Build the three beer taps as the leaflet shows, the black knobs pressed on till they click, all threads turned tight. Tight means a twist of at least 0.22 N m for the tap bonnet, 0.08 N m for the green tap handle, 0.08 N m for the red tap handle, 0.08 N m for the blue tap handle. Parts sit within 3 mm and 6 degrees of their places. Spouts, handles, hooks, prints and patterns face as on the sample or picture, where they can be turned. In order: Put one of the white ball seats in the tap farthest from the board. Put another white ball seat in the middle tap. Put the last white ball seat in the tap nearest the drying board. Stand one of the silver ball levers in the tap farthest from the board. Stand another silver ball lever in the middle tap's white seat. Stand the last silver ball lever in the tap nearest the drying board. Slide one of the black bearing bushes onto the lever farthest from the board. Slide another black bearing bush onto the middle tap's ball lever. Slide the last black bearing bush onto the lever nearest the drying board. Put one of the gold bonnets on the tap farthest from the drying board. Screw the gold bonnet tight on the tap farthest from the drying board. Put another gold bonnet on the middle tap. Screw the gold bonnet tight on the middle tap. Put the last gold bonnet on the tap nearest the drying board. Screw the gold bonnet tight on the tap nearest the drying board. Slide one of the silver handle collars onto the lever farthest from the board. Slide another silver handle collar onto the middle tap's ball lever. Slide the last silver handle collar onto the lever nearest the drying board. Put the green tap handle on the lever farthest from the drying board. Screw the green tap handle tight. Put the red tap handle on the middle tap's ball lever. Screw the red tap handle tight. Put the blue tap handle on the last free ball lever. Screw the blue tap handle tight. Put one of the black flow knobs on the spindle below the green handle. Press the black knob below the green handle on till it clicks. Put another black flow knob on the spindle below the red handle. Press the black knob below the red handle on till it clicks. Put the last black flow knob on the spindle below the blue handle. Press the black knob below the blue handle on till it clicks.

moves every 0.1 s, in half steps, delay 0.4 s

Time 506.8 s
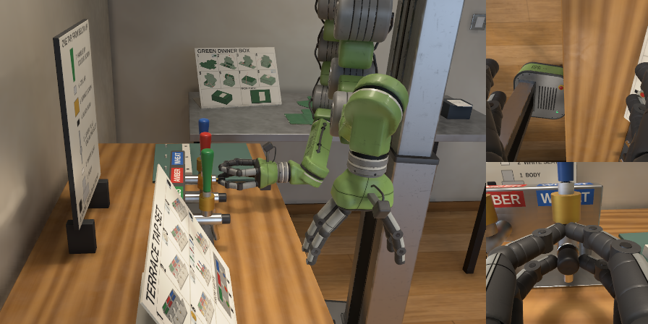C523 R493637550400503492492500600000t518492646i518505646m482519646r482483646e575601621 L552610416500600500400500493126t518574647i518426647m482426647r482574647e563572489

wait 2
Rt500498500i500501499m500497499r500503499
Rt500491501i500510500m500501500r500499500
Rt500487501i500516501m500503501r500496501
Rt500488501i500515501r500496501
Rt500493500m500503500r500496500
Rm500501500r500498500
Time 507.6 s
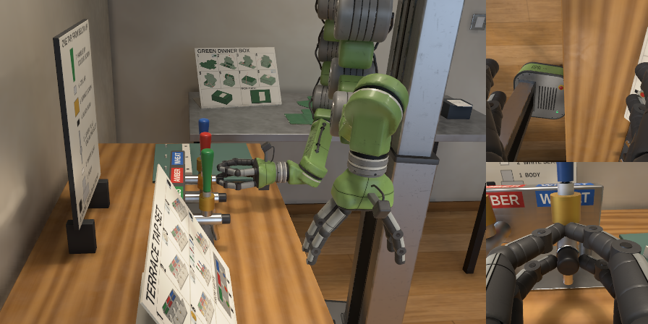C523 R493637550400503492492500600006t518487646i518509646m482520646r482482646e575601621 L552610416500600500400500493126t518574647i518426647m482426647r482574647e563572489

hold
hold
hold
hold
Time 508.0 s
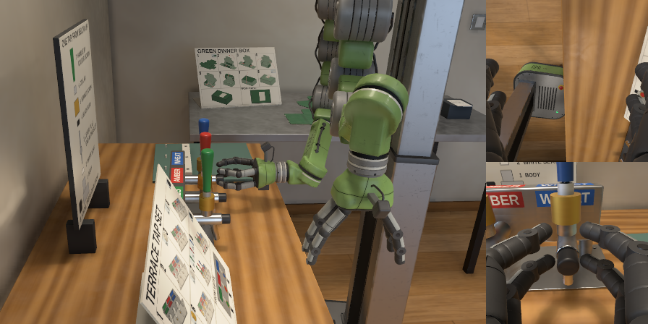C523 R493637550400503492492500600028t518478647i518522647m482522647r482478647e575601621 L552610416500600500400500493126t518574647i518426647m482426647r482574647e563572489

R510500503498500501500
R521500504500498503500
R526502507500496503500
R523502507500496503500
R514500504
hold
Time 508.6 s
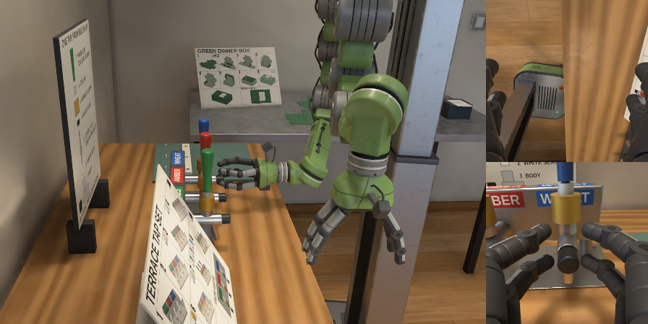C523 R496637550400501491491500600028t518478647i518522647m482522647r482478647e575601622 L552610416500600500400500493126t518574647i518426647m482426647r482574647e563572489

hold
Rt500503500i500497500m500497500r500503500
Rt500505500i500495500m500495500r500505500
Rt500505500i500495500m500495500r500505500
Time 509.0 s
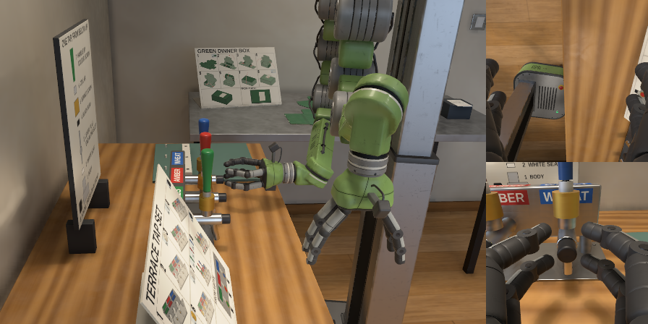C523 R498637551401500489489500599028t518478647i518522647m482522647r482478647e575601624 L552610416500600500400500493126t518574647i518426647m482426647r482574647e563572488

Rt500505500i500495500m500495500r500505500
Rt500505500i500495500m500495500r500505500
Rt500505500i500495500m500495500r500505500
Rt500505500i500495500m500494500r500506500
Rt500505500i500495500m500494500r500506500
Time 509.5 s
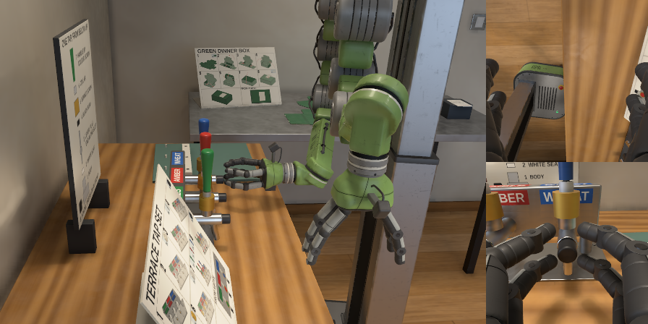C523 R498637551401500489489500599017t518483647i518517647m482517647r482483647e575601624 L552610416500600500400500493126t518574647i518426647m482426647r482574647e563572489

Rt500505500i500495500m500494500r500506500
Rt500505500i500495500m500494500r500506500
R500500503t500505500i500494500m500495500r500505500
R494500502t500505498i500492497m500492497r500508497
